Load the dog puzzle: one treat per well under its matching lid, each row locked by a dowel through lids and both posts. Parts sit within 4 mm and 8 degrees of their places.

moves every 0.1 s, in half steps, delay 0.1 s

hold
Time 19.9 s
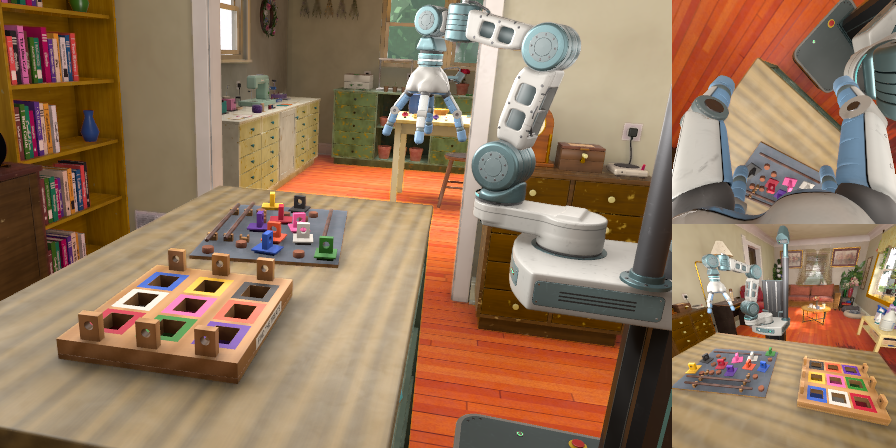C517 R556543600500600500473500404160t500407658i593500658m500593658r407500658e611490555

Ri503500499r497500499
Ri511500495r489500495
Ri518500490r482500490
Ri521500487r479500487
hold
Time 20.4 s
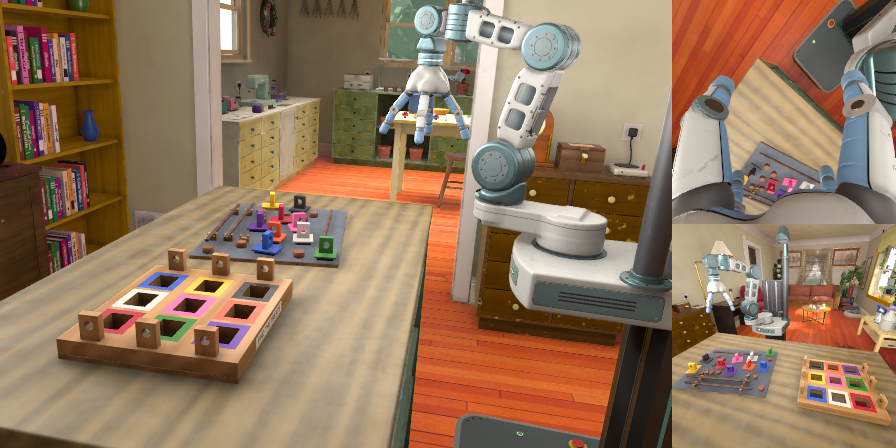C517 R556543600500600500473500404160t500407658i608500650m500593658r392500650e611490555

Ri513500491r487500491
Ri509500493r491500493
Ri507500494r493500494
hold
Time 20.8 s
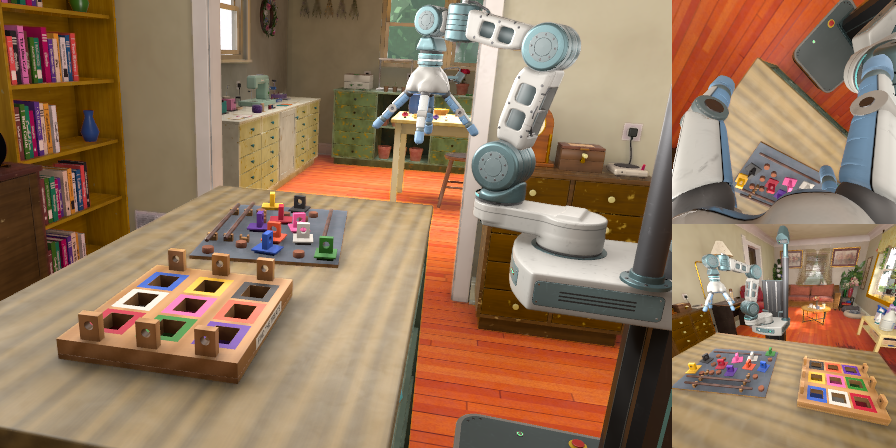C517 R556543600500600500473500404160t500407658i622500640m500593658r378500640e611490555

R500494500
R500480500e500482500
R500464500e500464500
R500452500e500454500
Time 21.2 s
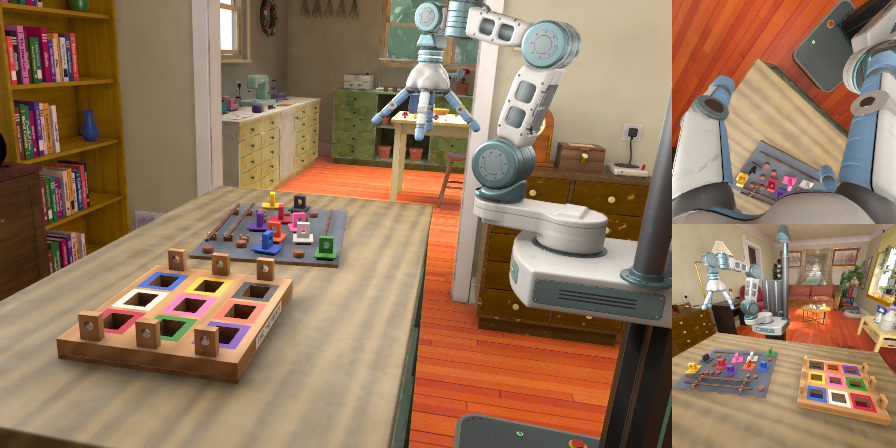C517 R556538600500600500473500404160t500407658i624500639m500593658r376500639e611487555

R500448500e499456502
R500452500e499458502
R500460500e500458500
R500470500e501458498
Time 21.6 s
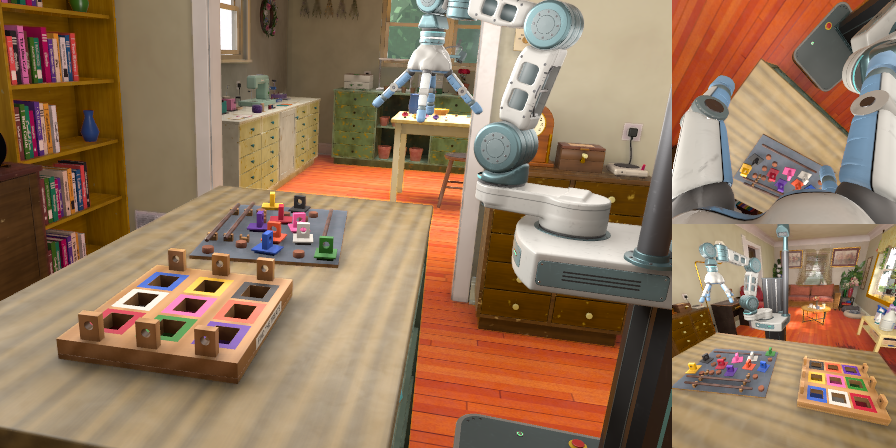C517 R556529600500600500473500404160t500407658i624500639m500593658r376500639e611480555

R500484500e501470498
hold
hold
hold
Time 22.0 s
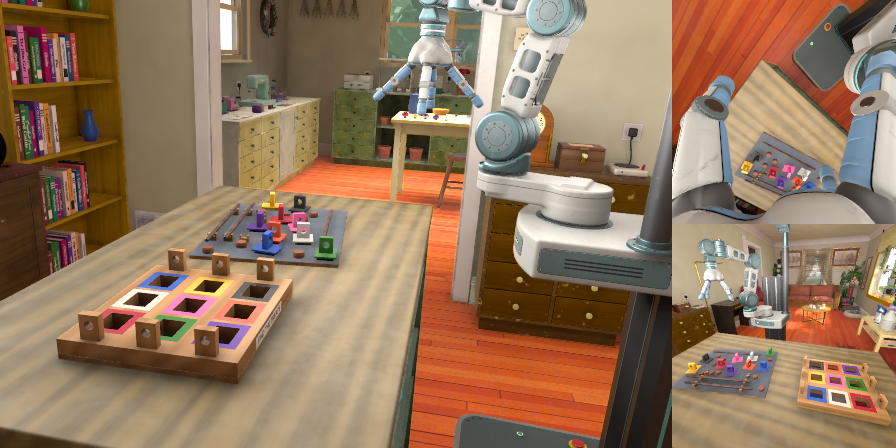C517 R556526600500600500473500404160t500407658i624500639m500593658r376500639e611474555

hold
hold
B500500503
B500500509
B500500517
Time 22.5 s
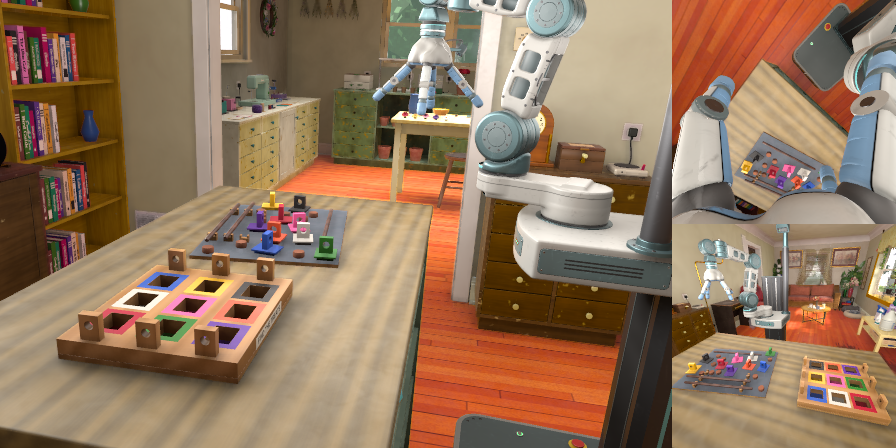C517 R556526599500600500474500403160t500407658i624500639m500593658r376500639e611474555

B500500524
B500500530
B500500536
R498500499 B500500542
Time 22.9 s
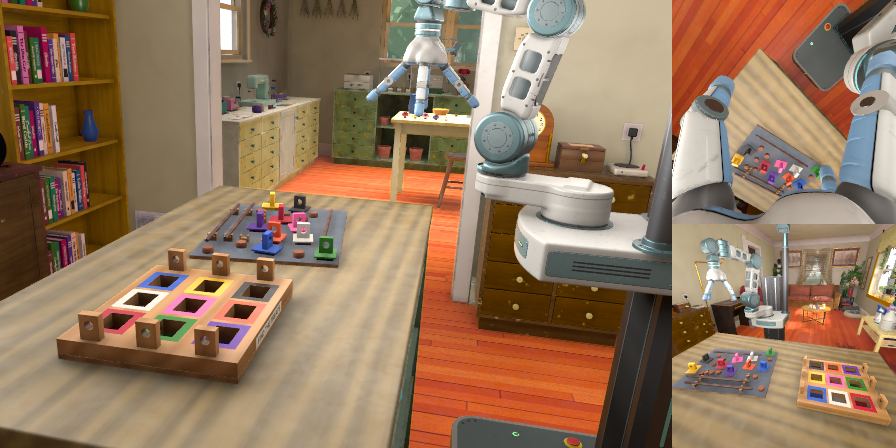C517 R551526591500600500483500401160t500407658i624500639m500593658r376500639e609474551

B500500548
B500500553
B500500558
B500500562
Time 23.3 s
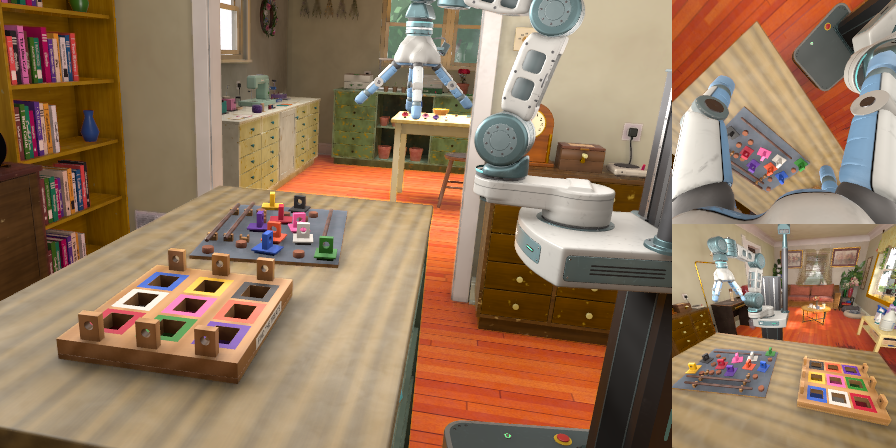C517 R543526574500600500499500400160t500407658i624500639m500593658r376500639e608474545

R501500498 B500500567
B500500571
B500500574
B500500577
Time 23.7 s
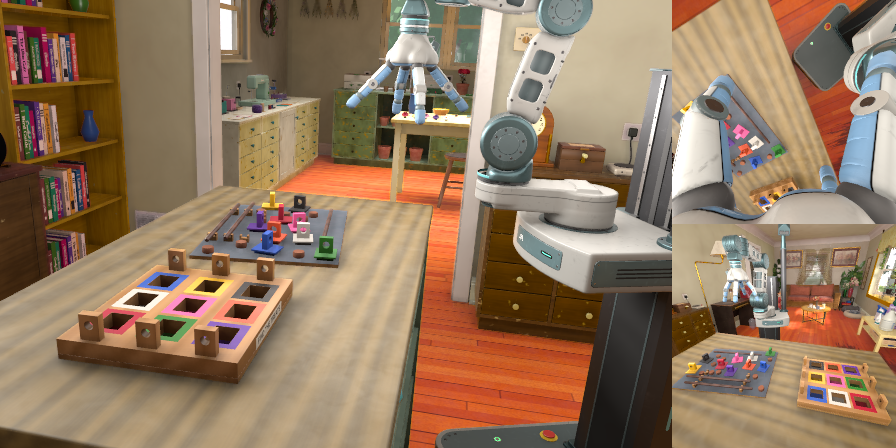C517 R538526551500600500521500402160t500407658i624500639m500593658r376500639e608474536

B500500579
B500500581
B500500582
B500500583
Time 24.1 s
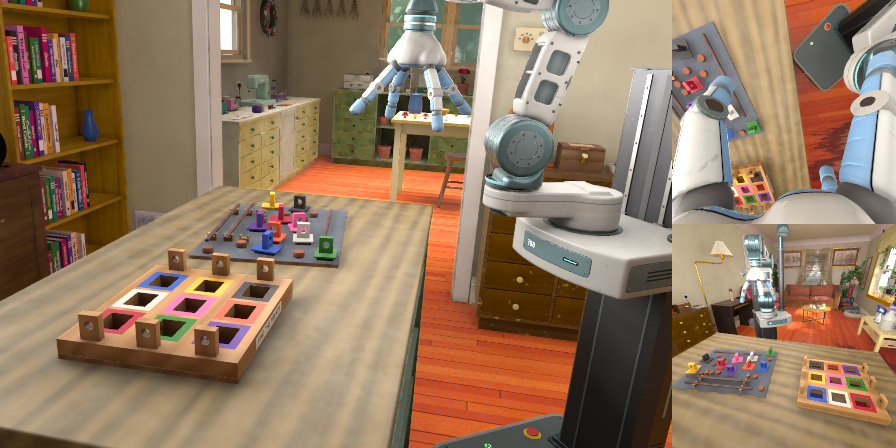C517 R539526527500600500541500409160t500407658i624500639m500593658r376500639e609474529

B500500583
B500500583
B500500581
B500500579
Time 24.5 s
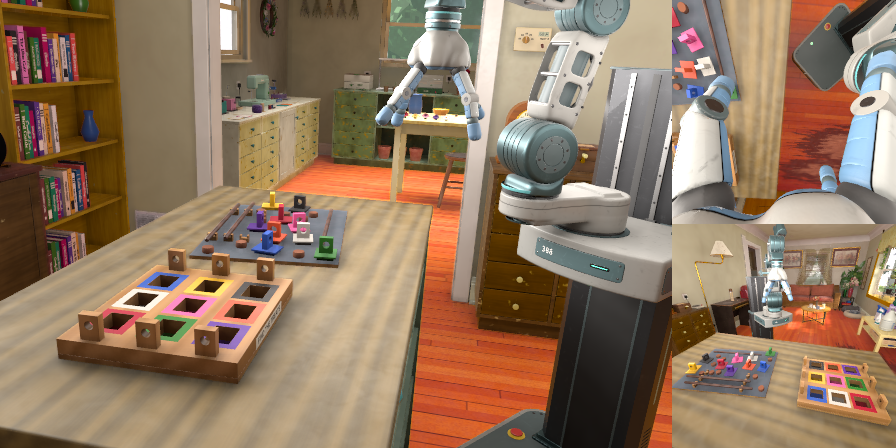C517 R546526500500600500563500423160t500407658i624500639m500593658r376500639e613474520

B500500577
B500500574
B500500570
B500500566
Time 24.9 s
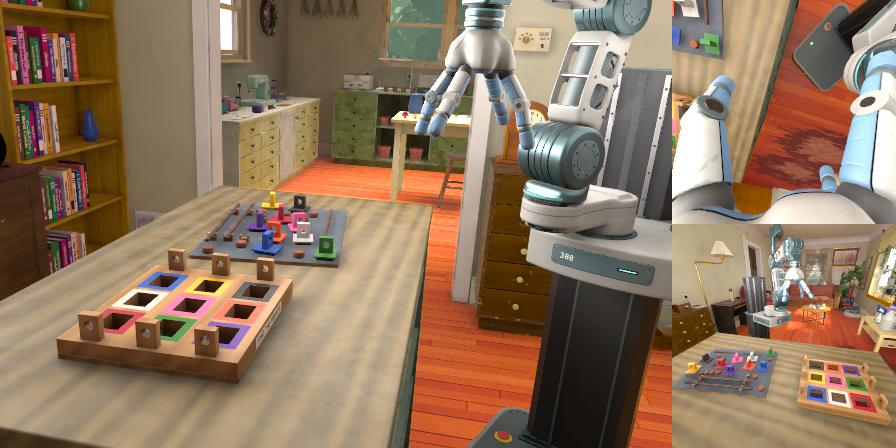C517 R559526475500600500581500442160t500407658i624500639m500593658r376500639e621474511

B500500562
B500500557
B500500552
B500500546
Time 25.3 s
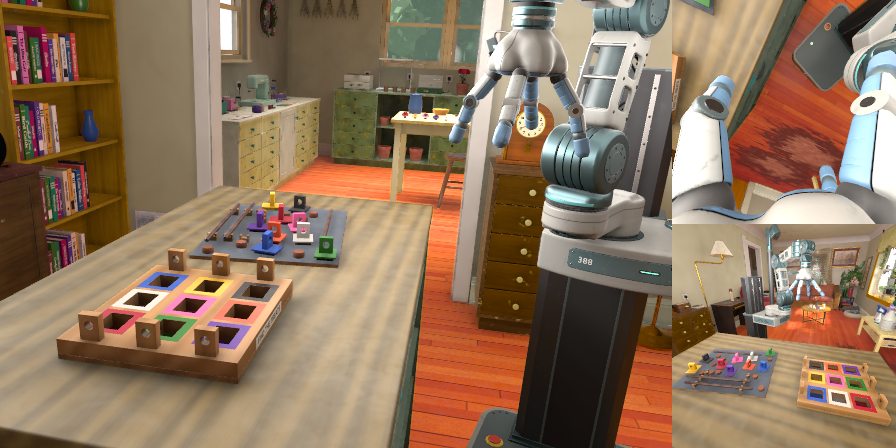C517 R571526462500600500590500455160t500407658i624500639m500593658r376500639e625474507

B500500540
B500500534
B500500528
R497500501 B500500522
